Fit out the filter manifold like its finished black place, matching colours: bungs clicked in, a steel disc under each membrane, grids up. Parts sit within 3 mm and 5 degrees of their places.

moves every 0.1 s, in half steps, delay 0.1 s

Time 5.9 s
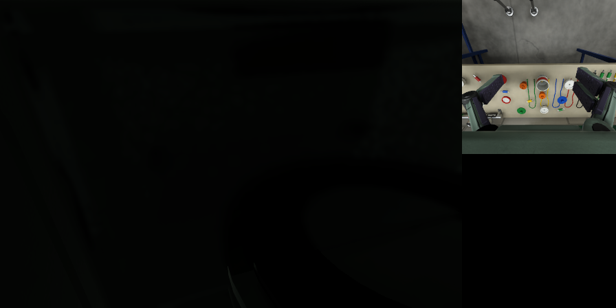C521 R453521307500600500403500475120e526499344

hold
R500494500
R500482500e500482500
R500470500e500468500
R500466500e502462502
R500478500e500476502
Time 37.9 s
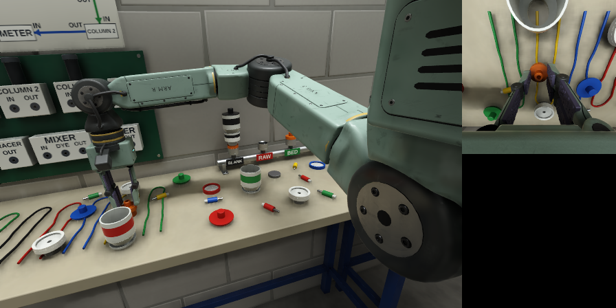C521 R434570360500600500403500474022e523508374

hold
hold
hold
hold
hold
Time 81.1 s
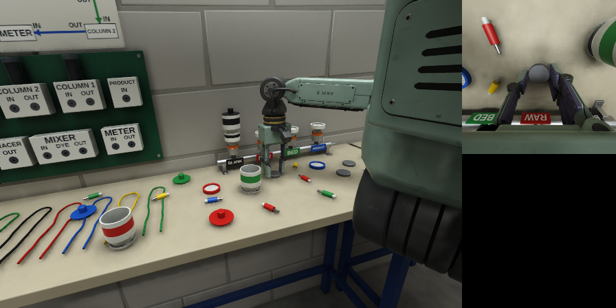C521 R532576402500600500403500474038e611524358

hold
R500500500
R501490503
R509474505
R526458511500504500500
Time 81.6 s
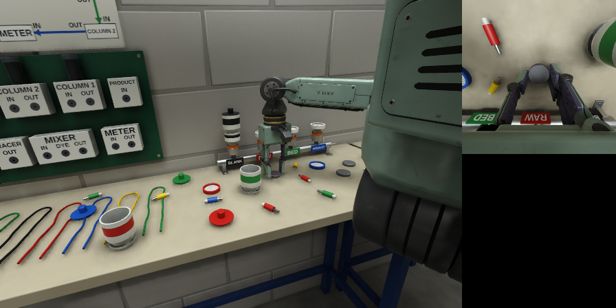C521 R533574402500600500403500474038e611523358

R546446520500510500500
R566440529500514500500
R579440535500518500500e522464467
R585446537500520500500e517444461
R588444540500520500500e513442462
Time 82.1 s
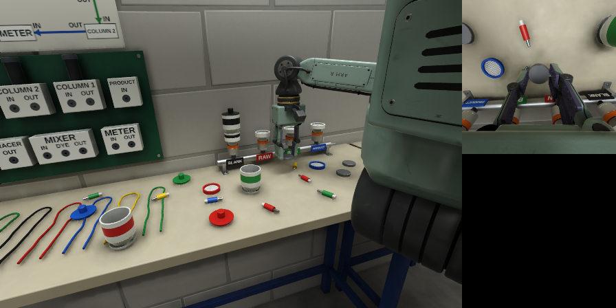C521 R548560409500600500401500485038e616514350

R585446541500520500500
R583446547501520498500
R577448553501518498500
R573446558501518498500
R564446568501520498500
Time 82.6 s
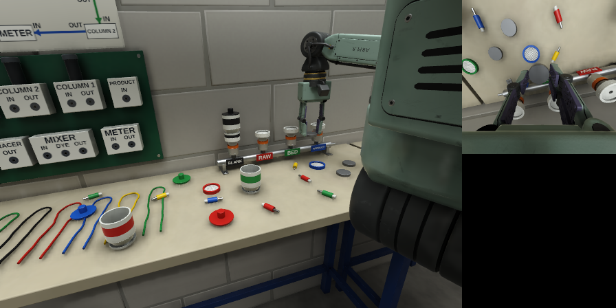C521 R569546421499600500400499503038e615507348

R547452579501520498500
R534466581501518498500
R523484575503514499500
R516504554503510499500
R508516528
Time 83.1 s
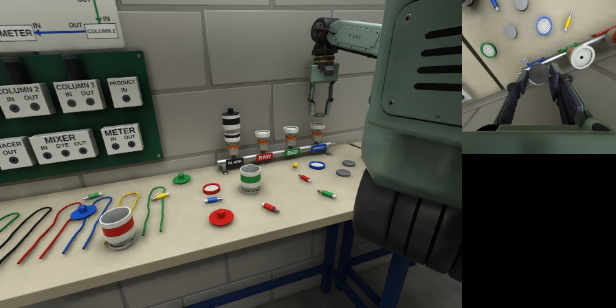C521 R580537440499600499402499518038e603504358

R501518511
hold
hold
R500500500
hold
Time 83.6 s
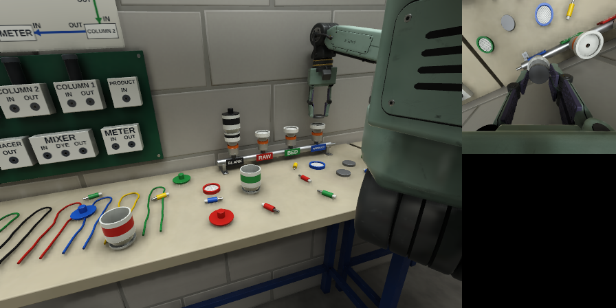C521 R580540442500600500402500519038e603505359

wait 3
R500512500
R500524500
R500530500
R500526500
R500520500
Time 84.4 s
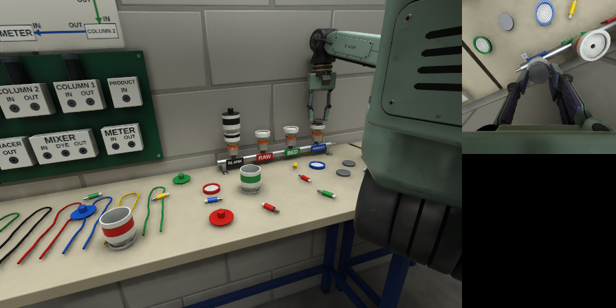C521 R580545442500600500402500519038e604508359

R500514500
R500508500
hold
hold
R500502500500500500516
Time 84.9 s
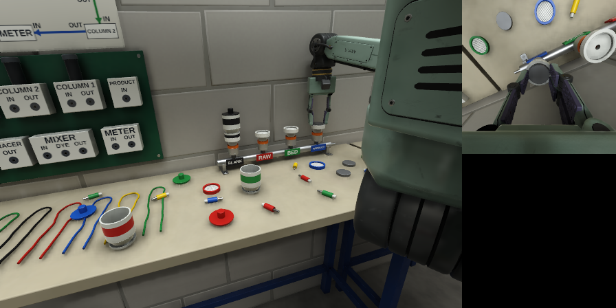C521 R580547442500600500402500519038e605509359

hold
hold
hold
hold
hold
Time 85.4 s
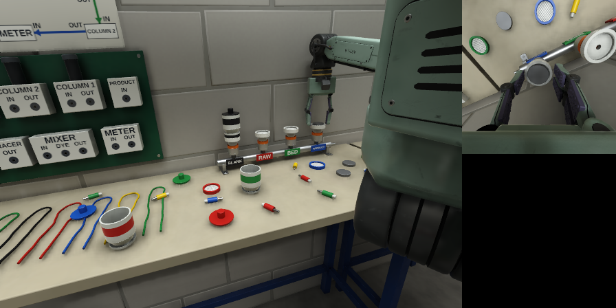C521 R580547442500600500402500519054e605509359

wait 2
R499482496
R500466487
R503462459500496500500
R506472430500492500500
R510490408500488500500
R508508399500486500500
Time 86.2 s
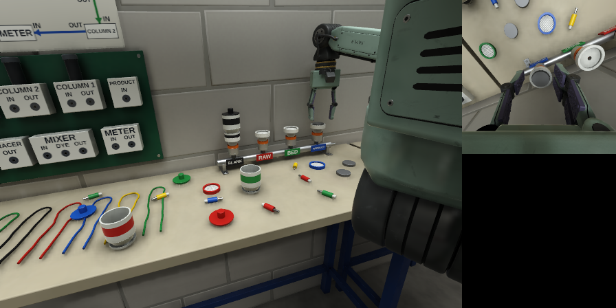C521 R581540432500600501401500515054e613505349

R508520395498486499500
R507526397497486501500
R508538401497486501500
R508552408497484501500e548526425
R505570428497486501500
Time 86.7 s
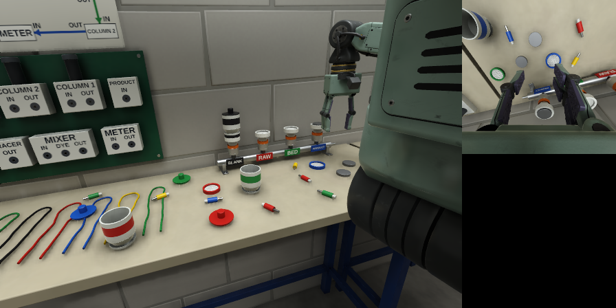C521 R583547406501600501400501503054e629510329

R503584448497486501500
R501584471497488501500
R500568487497490501500
R499548496
R501530498500498500500
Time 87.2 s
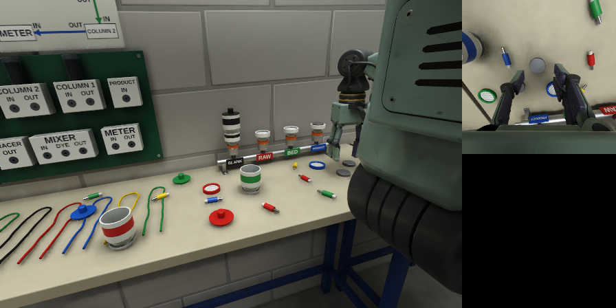C521 R584566397500600500400500492054e634520323

R502514501
R500504500
hold
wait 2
R501516503
R505532504
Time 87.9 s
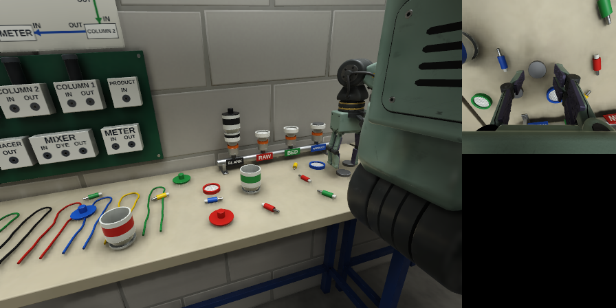C521 R584569397500600500400500492054e634521322

R503538503
R502528501
hold
R502504501
hold
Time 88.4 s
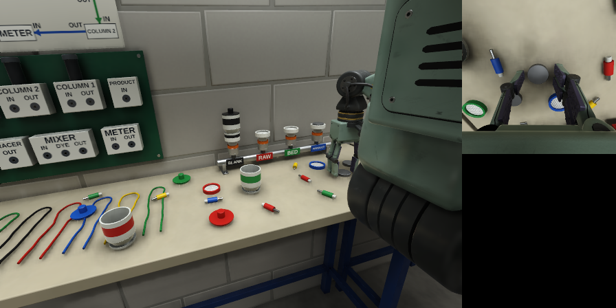C521 R585575397500600500400500491054e634524322

R500500500
R500500500500500500480
hold
R500500500
hold
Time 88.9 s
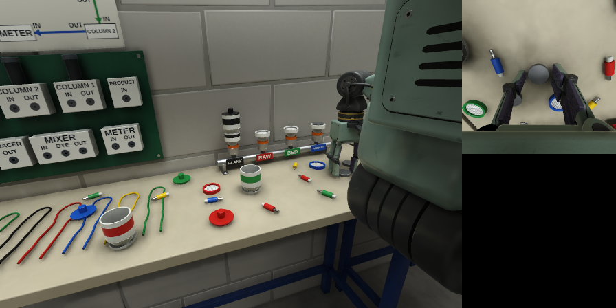C521 R585576397500600500400500492042e634524322

hold
hold
hold
R500500500500500500495
hold
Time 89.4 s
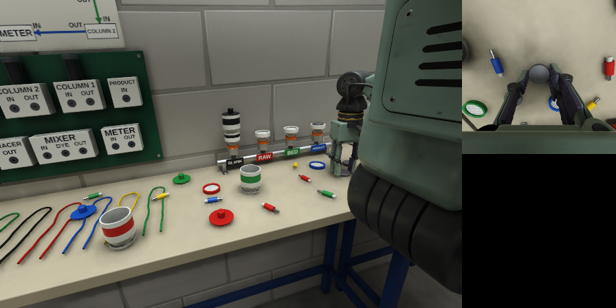C521 R585576397500600500400500492038e634524322

hold
R500496500
R500480500
R500460500
R497434503
R492414510
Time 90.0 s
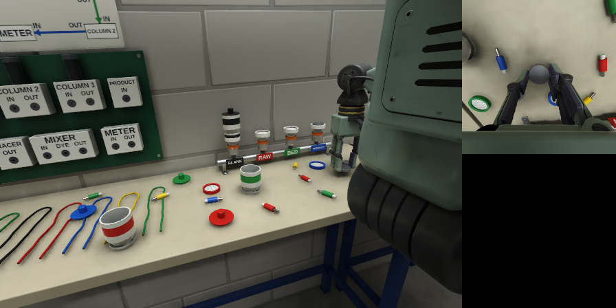C521 R585568397500600500400500492038e634520323

R481404525
R467408542
R451428559
R439442575
R435460580
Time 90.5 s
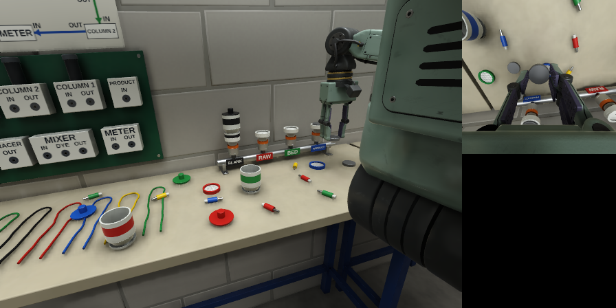C521 R575547409500600499400500492038e624509337

R432466585
R434472583
R437474580503498499500
R445482568
R456490555
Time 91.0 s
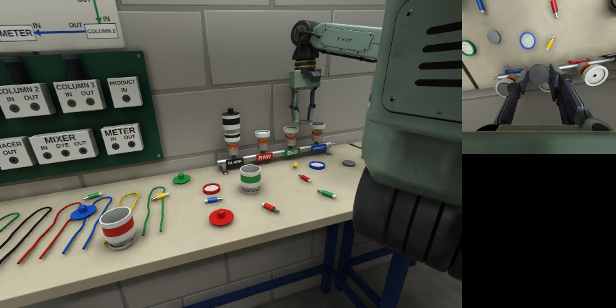C521 R558539430500600499400500491038e604504357

R471500537502500501500
R484508522
R494508511
hold
R500500500
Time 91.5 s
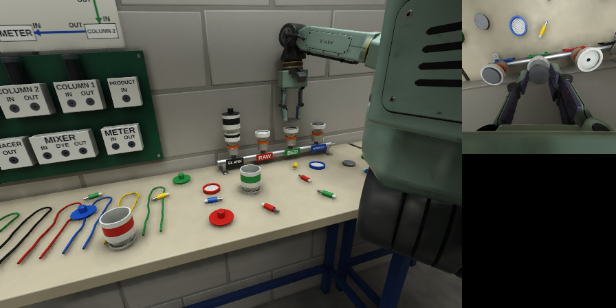C521 R554540435500600500400500491038e599504362

hold
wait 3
R500512500
R500524500
R500530500
R500526500
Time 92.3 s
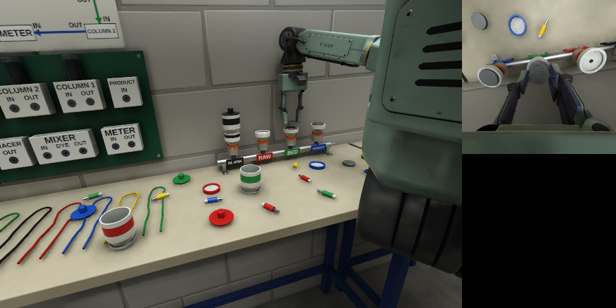C521 R554544435500600500400500491038e600506362

R501522498
R502516501
hold
R500502500
hold
hold
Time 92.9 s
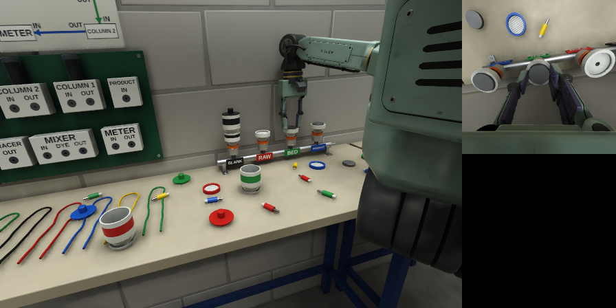C521 R554547435500600500400500491038e601508362

R500502500500500500516
hold
hold
hold
hold
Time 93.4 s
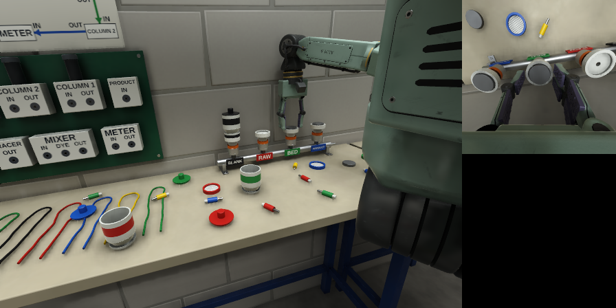C521 R554547435500600500400500491054e601508362

hold
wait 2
R505482497
R513466494
R539462479500504500500
R565474465500510500500
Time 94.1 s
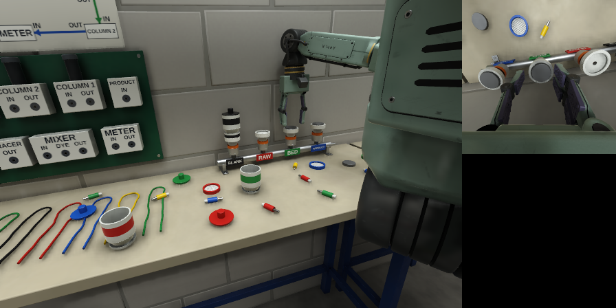C521 R557542433500600500400500492054e603505359

R584492457500512500500e558490441
R590508452500512500500
R597518450498514499500
R597524450497514501500
R592534453499514502500
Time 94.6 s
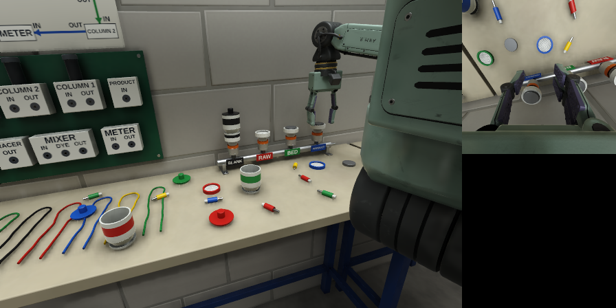C521 R581544421500600500400500503054e619506343

R582548456500514500500
R569568464498514499500
R549584474498512499500
R528582486500510500500
R513572492500510500500
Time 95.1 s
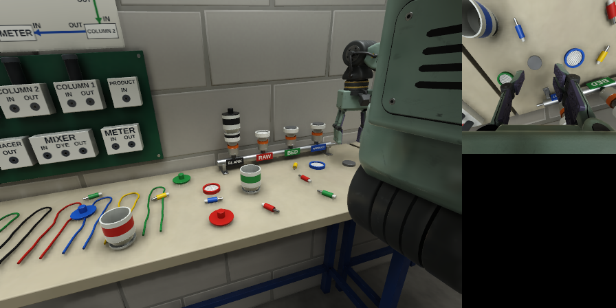C521 R596561413500600500401500515054e629516330

R503548497
R498532499
R500514500
hold
hold
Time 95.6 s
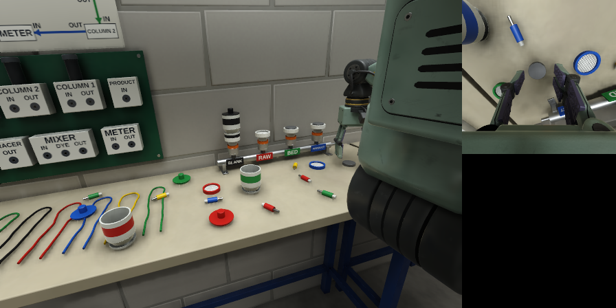C521 R597569413500600500401500517054e631519330

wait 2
R503516503
R506532506
R506538506
R503528503
R500514500
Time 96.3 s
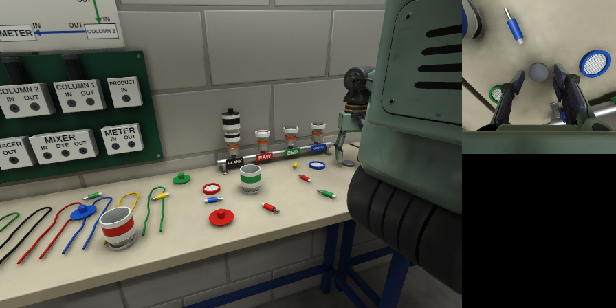C521 R598575414500600500401500517054e631522330

R500504500
hold
hold
R500500500500500500480
hold
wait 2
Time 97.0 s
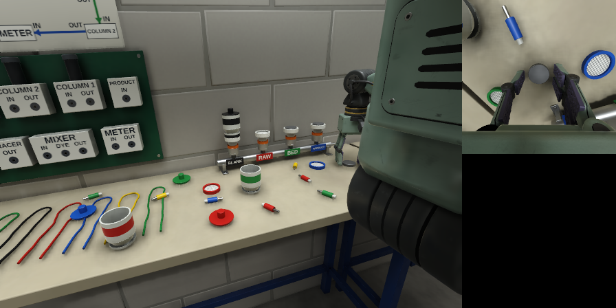C521 R598575414500600500401500517047e631523330

hold
hold
hold
R500500500500500500495
hold
